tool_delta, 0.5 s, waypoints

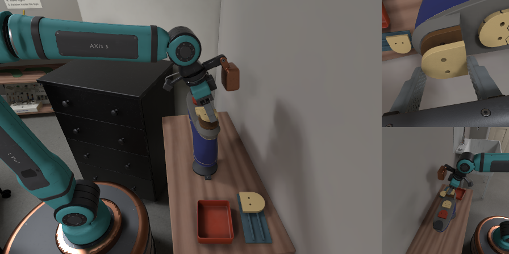R 60 401 600, 36 93 4, -14 1 99, 56. Camera 672, 0 61 79, 100 0 0

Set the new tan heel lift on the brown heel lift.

R508500519500499500490
